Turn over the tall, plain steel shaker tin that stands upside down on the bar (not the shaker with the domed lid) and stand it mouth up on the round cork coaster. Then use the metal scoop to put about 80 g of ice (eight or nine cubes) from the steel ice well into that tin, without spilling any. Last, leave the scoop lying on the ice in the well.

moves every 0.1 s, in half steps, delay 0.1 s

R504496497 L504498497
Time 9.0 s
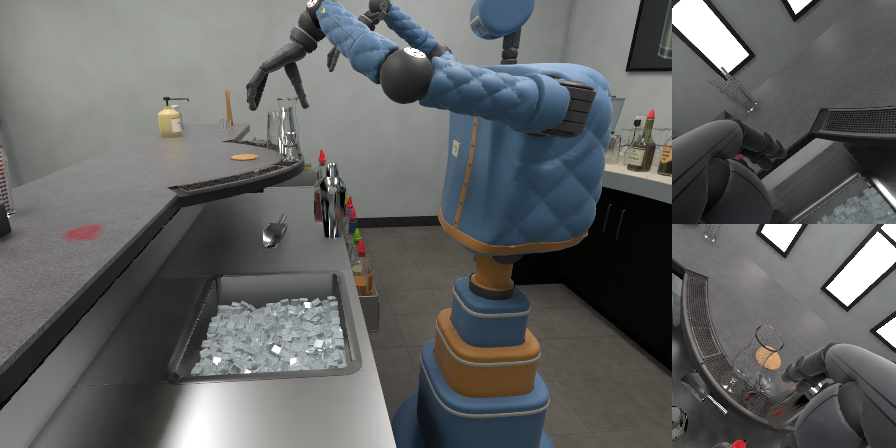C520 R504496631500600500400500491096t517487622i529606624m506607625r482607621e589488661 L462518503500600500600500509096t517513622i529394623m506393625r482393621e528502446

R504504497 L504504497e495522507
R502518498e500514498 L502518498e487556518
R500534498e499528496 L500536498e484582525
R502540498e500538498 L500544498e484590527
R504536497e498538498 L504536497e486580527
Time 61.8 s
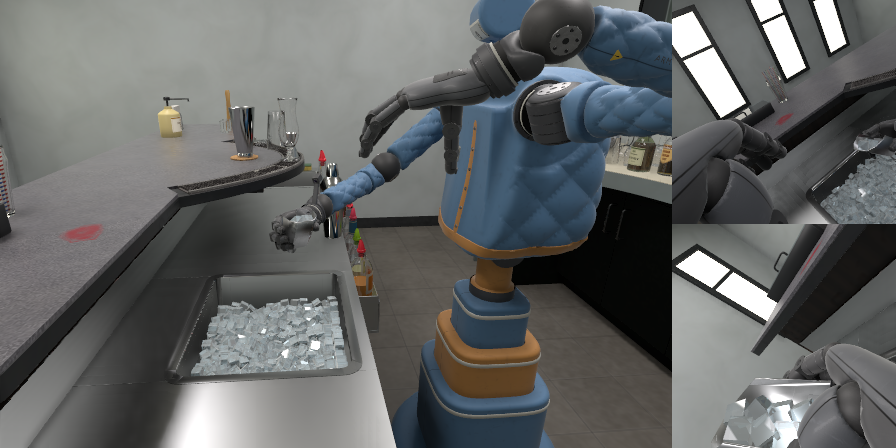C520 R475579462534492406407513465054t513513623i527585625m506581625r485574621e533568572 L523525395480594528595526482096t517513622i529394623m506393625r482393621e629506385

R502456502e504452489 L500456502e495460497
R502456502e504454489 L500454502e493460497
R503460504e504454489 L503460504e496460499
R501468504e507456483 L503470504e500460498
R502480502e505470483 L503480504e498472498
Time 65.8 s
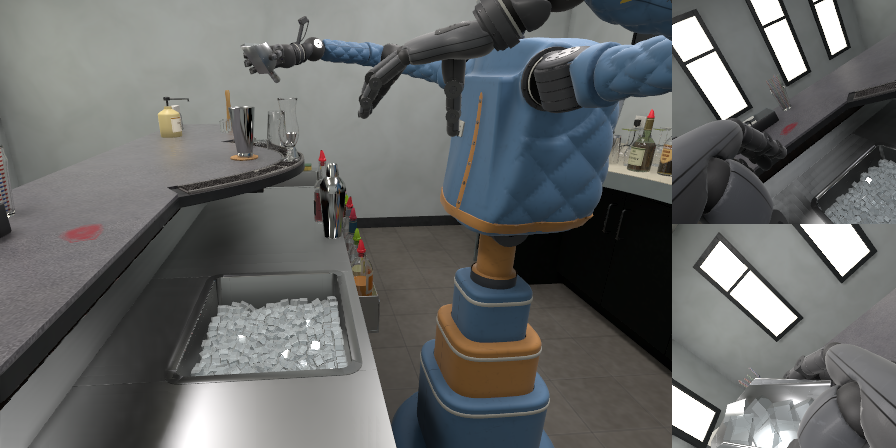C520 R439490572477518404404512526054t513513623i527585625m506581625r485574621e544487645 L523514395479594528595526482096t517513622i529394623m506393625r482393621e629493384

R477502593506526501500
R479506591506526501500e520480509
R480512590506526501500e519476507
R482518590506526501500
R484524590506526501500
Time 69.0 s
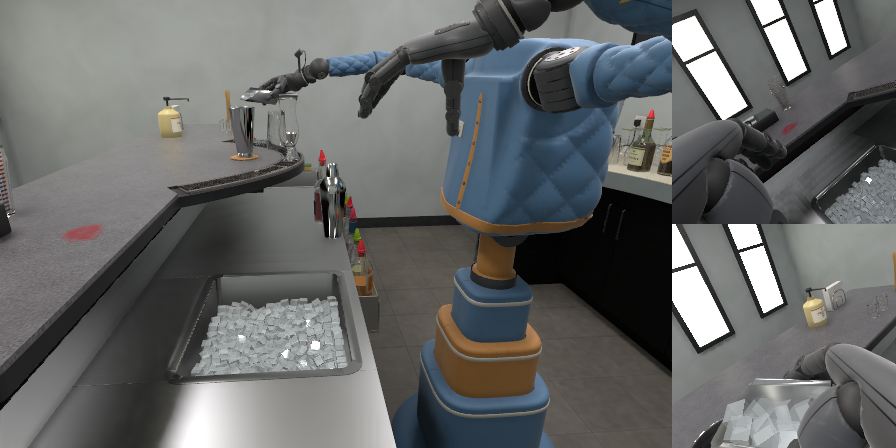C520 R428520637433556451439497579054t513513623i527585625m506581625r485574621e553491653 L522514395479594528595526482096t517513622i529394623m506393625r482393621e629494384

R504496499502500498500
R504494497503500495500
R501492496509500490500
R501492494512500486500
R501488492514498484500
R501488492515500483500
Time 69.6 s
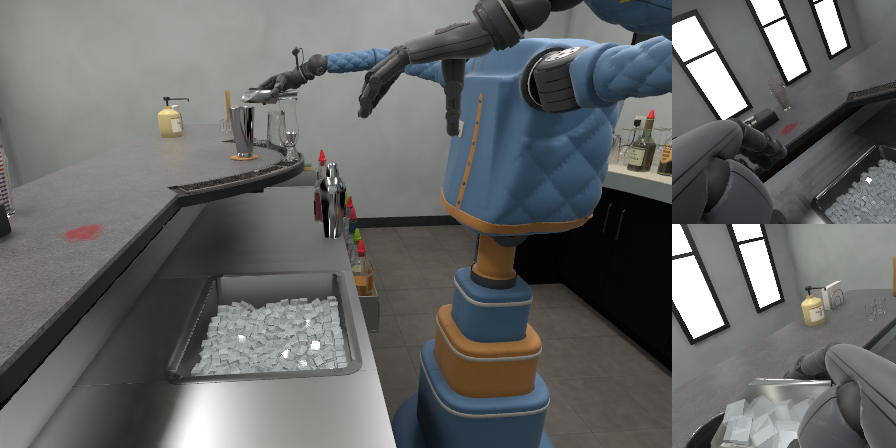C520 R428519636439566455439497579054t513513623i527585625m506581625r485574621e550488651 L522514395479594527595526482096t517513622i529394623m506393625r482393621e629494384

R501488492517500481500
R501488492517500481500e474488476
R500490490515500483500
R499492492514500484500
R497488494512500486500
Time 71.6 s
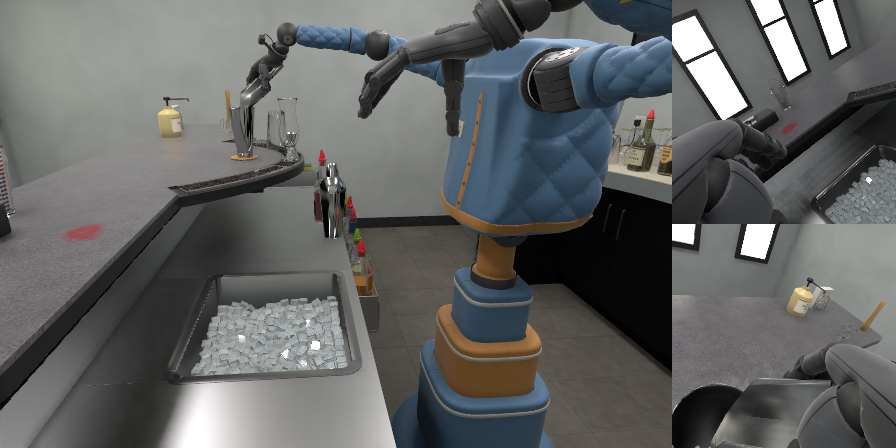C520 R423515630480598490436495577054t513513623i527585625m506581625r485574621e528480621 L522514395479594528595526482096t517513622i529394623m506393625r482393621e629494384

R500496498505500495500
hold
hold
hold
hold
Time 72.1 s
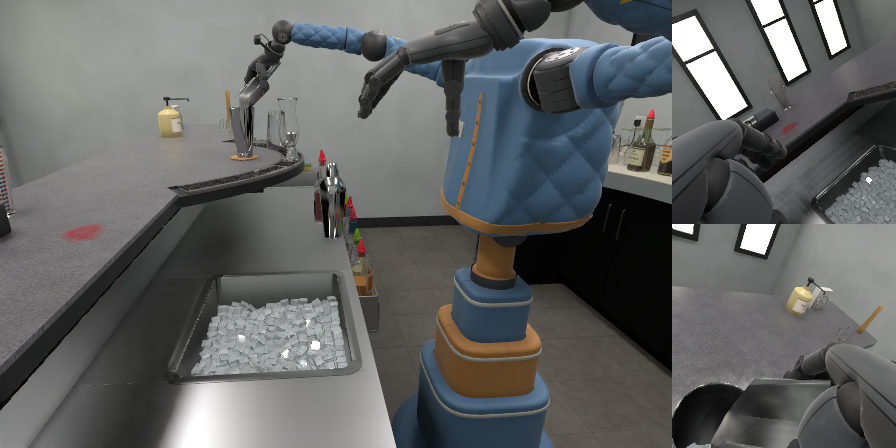C520 R423515630483598492436495577054t513513623i527585625m506581625r485574621e526480618 L523514395479594528595526482096t517513622i529394623m506393625r482393621e629494384

hold
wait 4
R511492506496500503500
R516484514493500507500
R526470522488500514500
R534462523483500519500
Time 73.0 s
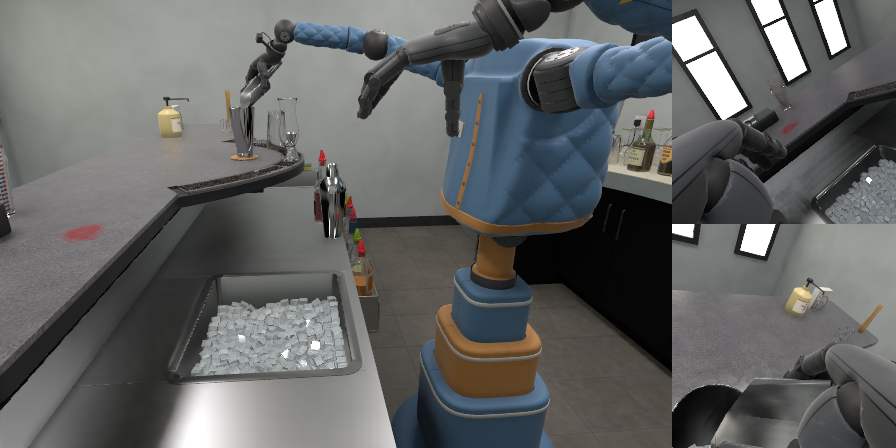C520 R425512632477597488437495577054t513513623i527585625m506581625r485574621e531478626 L522515395480594528595526482096t517513622i529394623m506393625r482393621e629494384

R537460506481496521500e554484568
R536464482481492517500e547488553
R528472451484488511500e529492530
R520482422489486506500e514494510
R517494404492486503500e502494498
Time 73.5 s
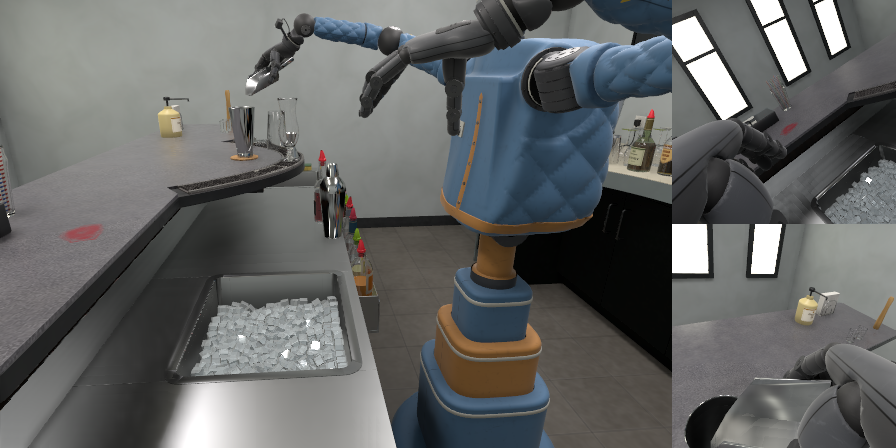C520 R432505625466590472432497573054t513513623i527585625m506581625r485574621e542475638 L523514395479594527595526482096t517513622i529394623m506393625r482393621e629494384

R518500398492486501500e497494492
R518506398494486501500e492494487
R518512398494486501500e487494482
R518518398494486501500e485496480
R518522400494488501500e482496477
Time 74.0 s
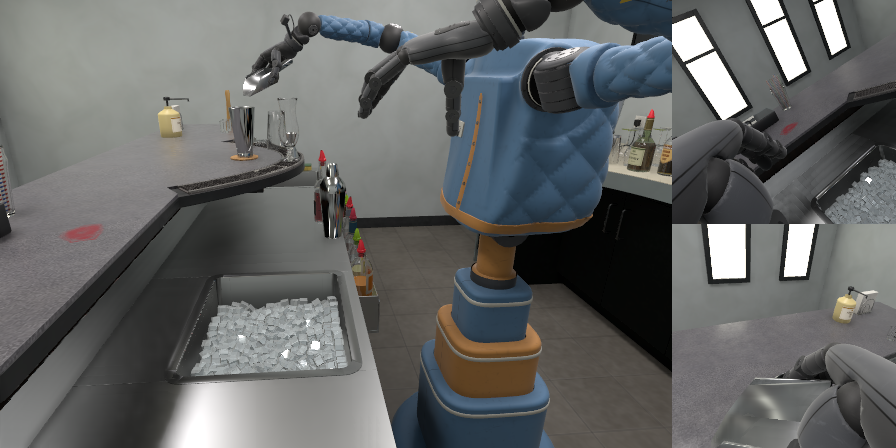C520 R436507597468587462423500564054t513513623i527585625m506581625r485574621e540473635 L523514395480594528595526482096t517513622i529394623m506393625r482393621e629494384

R518524400494488501500
R518526402496488499500
R519528404496488501500
R519534406494490501500e474502464
R517536406494490501500e473502460
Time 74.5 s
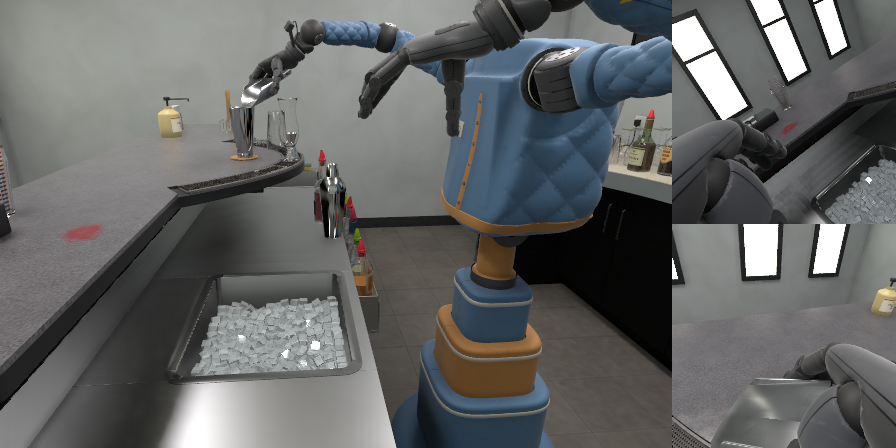C520 R441515568472585455416502555054t513513623i527585625m506581625r485574621e534474627 L522514395480594528595526482096t517513622i529394623m506393625r482393621e629494384

R517538408496490501500e470506456
R517540408496490501500e470512454
R516544410494490501500e470516452
R516548412494490501500e472520454
R517552416496488501500e471524450
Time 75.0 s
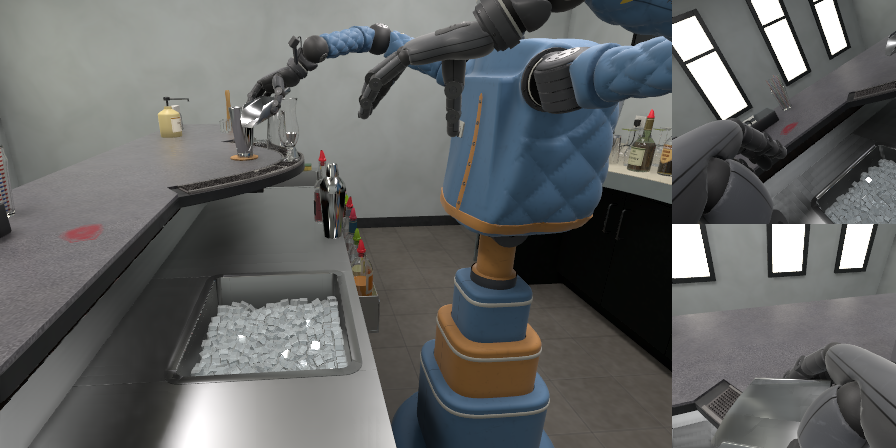C520 R445529540477582448411504546054t513513623i527585625m506581625r485574621e526477615 L522515395479594528595526482096t517513622i529394623m506393625r482393621e629494384

R517556418496488501500e471530448
R515560420494490501500e471536446
R515564420494490503500e472542444
R514570425496490503500e477546445
R513574429494488501500e479552447
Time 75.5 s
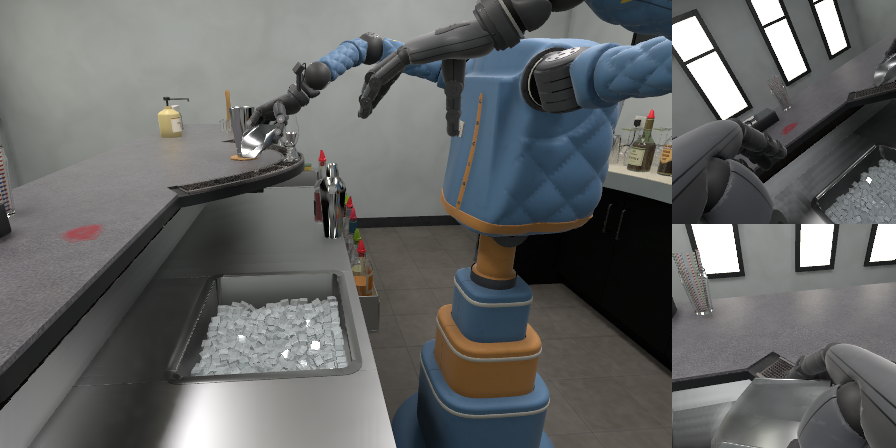C520 R448545518481580443407505537054t513513623i527585625m506581625r485574621e519487600 L523515395479594528595526482096t517513622i529394623m506393625r482393621e629494384

R512576435494488501500e481560448
R511584443494490501500e486566452 Le496500499
R510586450494490501500e491570455
R509582458496490503500e495566458
R509572466496490503500e498560462
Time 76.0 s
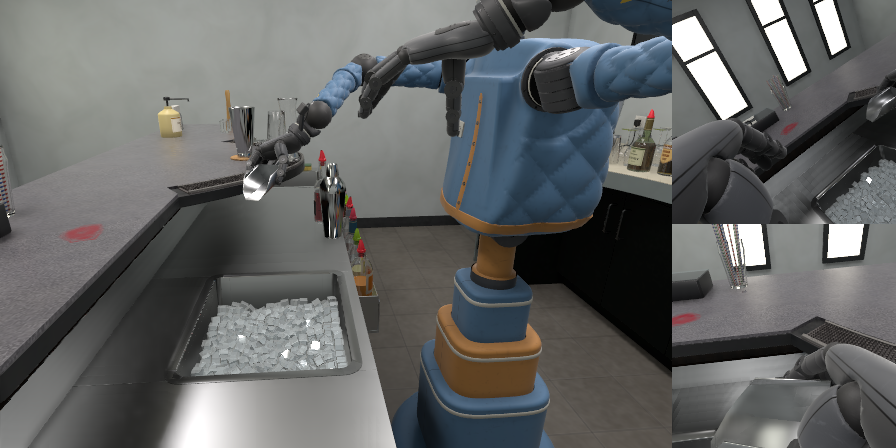C520 R451570500488577437403506525054t513513623i527585625m506581625r485574621e516504588 L523515395479594528595526482096t517513622i529394623m506393625r482393621e629494384

R504550477496494501500
R502528488498496500500
R503512495
hold
hold
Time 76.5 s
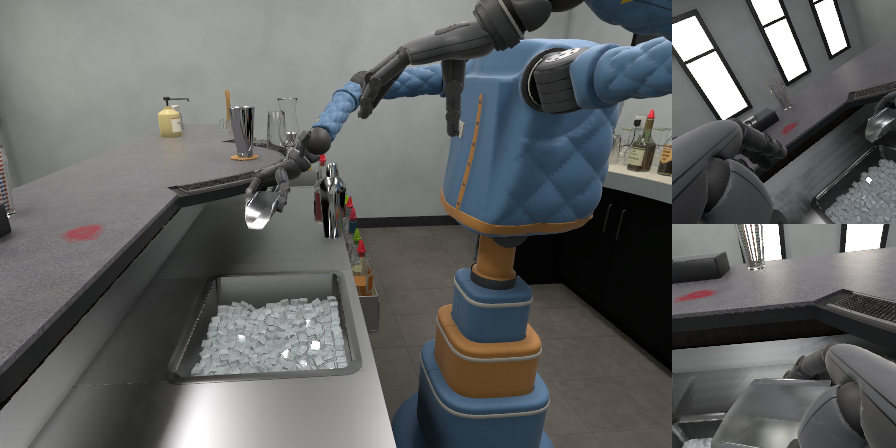C520 R452579495490576435402506521054t513513623i527585625m506581625r485574621e516511584 L523514395479594528595526482096t517513622i529394623m506393625r482393621e629494384

hold
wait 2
R501496506
R501494506
hold
hold
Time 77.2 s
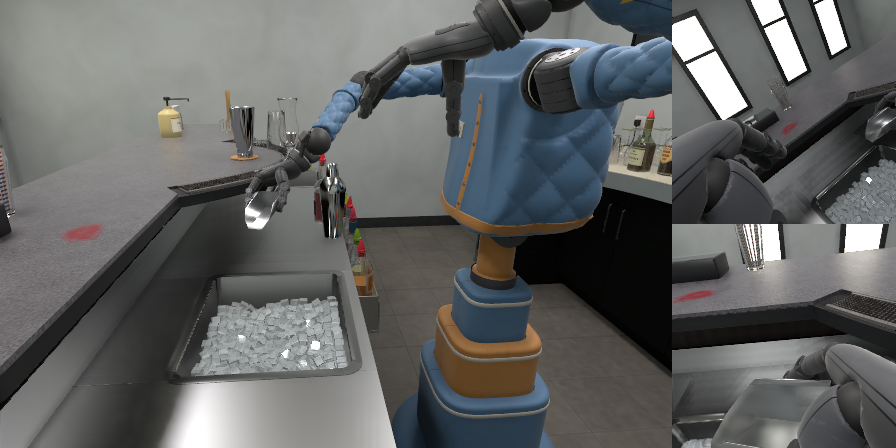C520 R451578496490576435403506522054t513513623i527585625m506581625r485574621e516511584 L523514395479594528595526482096t517513622i529394623m506393625r482393621e629494384

hold
R502500502e500516498 L502500502
R502510502e502548512 L502508502e494508499
R503522504e505578517 L503520504e494520499
R503534504e507594517 L503532504500500498500e496530499
R501542504e508600511 L503540504e496536501
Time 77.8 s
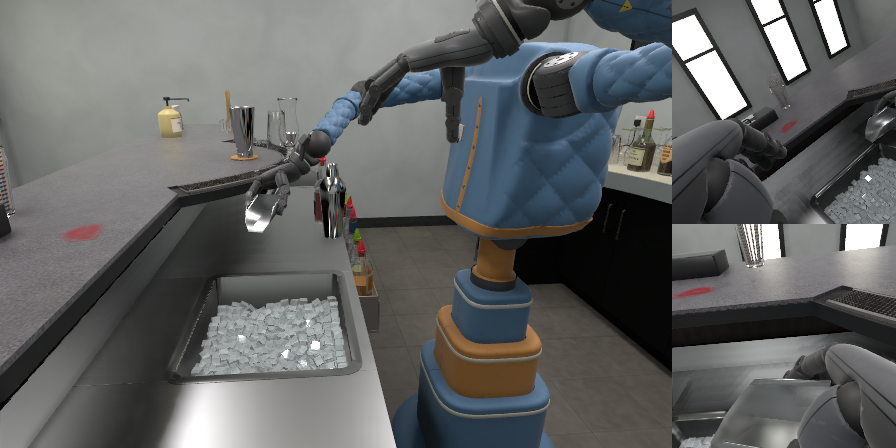C520 R451583496490576436403506522054t513513623i527585625m506581625r485574621e517526588 L522520395480594528595525482096t517513622i529394623m506393625r482393621e629497385

R502552502e511606506 L502552502e498540500
R502544502e509590503 L500544502e498540500
R503538504e507574503 L502536502e496540501
R502532502e504566501 L503532504e496538501
R502534502e504568499 L503536504e496538501
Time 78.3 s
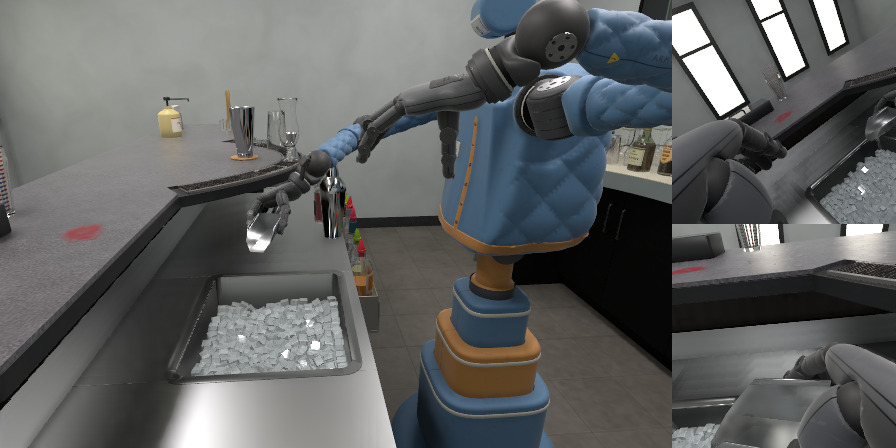C520 R451597496490576436403506522054t513513623i527585625m506581625r485574621e519550590 L522532395480594528595525482096t517513622i529394623m506393625r482393621e629508385

R502536502e504570497 L503538504e496540501
R502538502e504570497 L502538502e496542501
R502540502e505572495 L502540502e496542501
R504540501e507572495 L503540504e496540501
R504536501e505568495 L503534504e496538501
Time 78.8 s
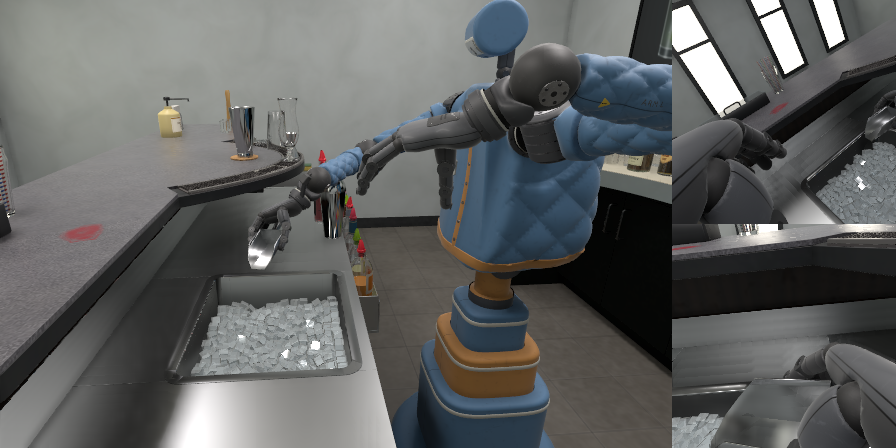C520 R451607496490576436403506522054t513513623i527585625m506581625r485574621e520569590 L522543395480594528595525482096t517513622i529394623m506393625r482393621e629519386

R502534502e505568493 L503534504e496540501
R502536502e507570491 L502536502e496542501
R502534502e509570490 L502536502e496540501
R502530502e510572488 L505532503e496540501
R502524502e510572486 L505526503e496540501
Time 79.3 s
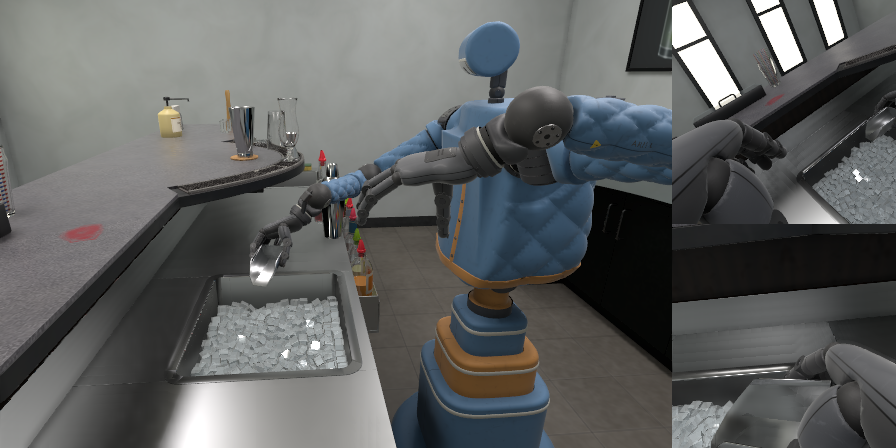C520 R451618496490576436403506522054t513513623i527585625m506581625r485574621e523589588 L522554395480594527595525482096t517513622i529394623m506393625r482393621e629530386

R502514502e512560484 L505514503e496532501
Re514536484
R502494502
hold
hold
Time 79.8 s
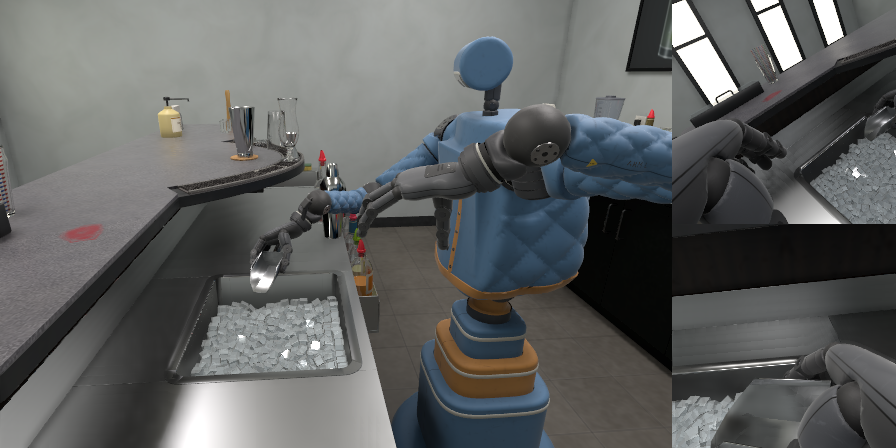C520 R451620496490576435403506522054t513513623i527585625m506581625r485574621e525598585 L523556395480594528595525482096t517513622i529394623m506393625r482393621e629533387

hold
R502508498
R502520489498502502500
R503540479499504504500
R501556469499506504500
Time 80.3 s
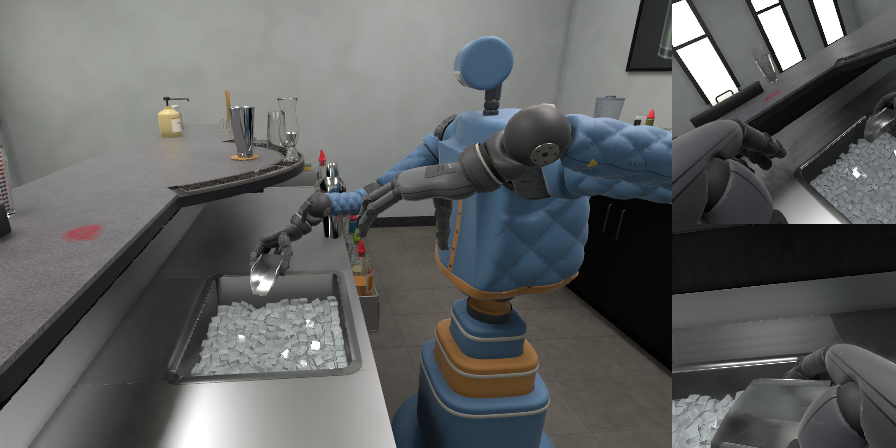C520 R451624494489575435403505523054t513513623i527585625m506581625r485574621e527600583 L523557395480594528595525482096t517513622i529394623m506393625r482393621e629533387

R500572462499508506500
R501582455499508506500e517508441
R501580459499508506500e505492444
R499568468499508506500e499484447
R501554480e499484456
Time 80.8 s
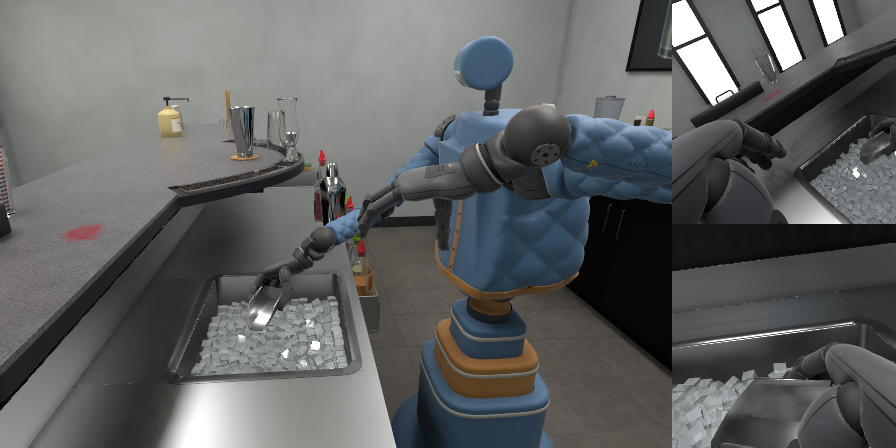C520 R450645483481574435404500529054t513513623i527585625m506581625r485574621e530601568 L523557395480594528595525482096t517513622i529394623m506393625r482393621e629533387

R502542489500502502500e500486465
R500530498e500486474
R500526502e498488478
R503526504e499490482
R503522504e501492482
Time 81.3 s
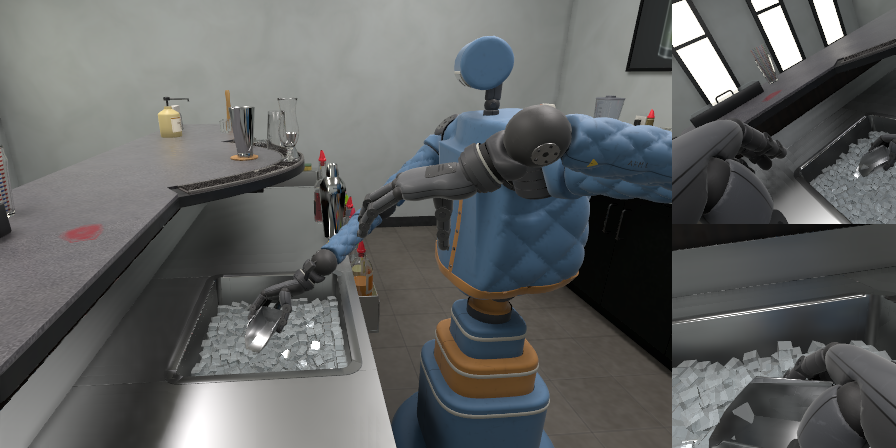C520 R450656480478573435405499530053t514514623i527585624m506581625r485574621e530598562 L523557395480594528595525482096t517513622i529394623m506393625r482393621e629533387

R503518506e501494484
R503514506e502494486
Re500496488
hold
hold
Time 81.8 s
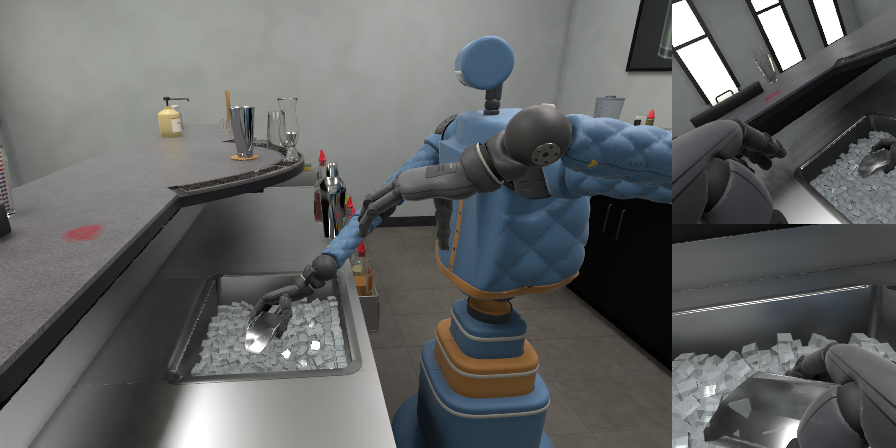C520 R450658480478573435405498530052t514514623i527585624m506580625r485574621e530597561 L523557395480594528595525482096t517513622i529394623m506393625r482393621e629533387

hold
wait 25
R503506506t505534492m500489498r500496500
Rt504526496i499483499m500494499r500501501
Rt503503502i500498502m500507501r499511502
Rt502483501i501509501m500518500r498519501
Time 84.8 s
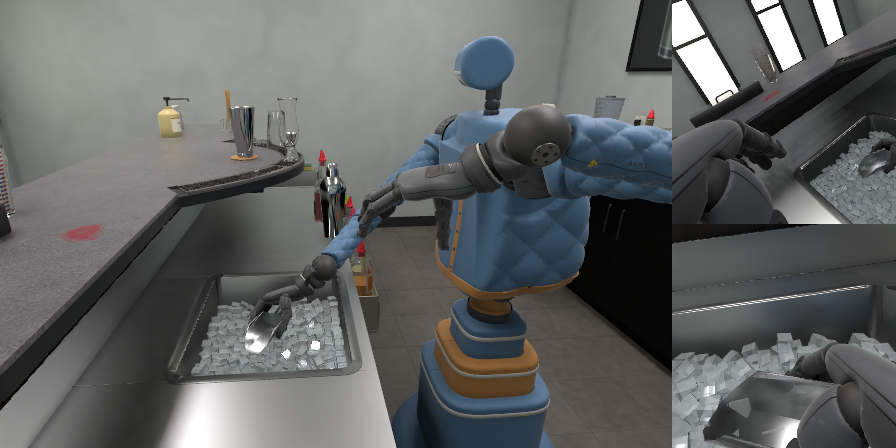C520 R450658480478573435405498530052t515514623i527585625m506580625r485575621e530597561 L523557395480594528595525482096t517513622i529394623m506393625r482393621e629533387

Rt502481501i501514500m500518500r498518500
Rt501479498i501514499m500515499r498520498
Rt501486497i501510498m500506499r498516497
Rt500491497r499513497
Rt500501500i501500500m500499500r500499499
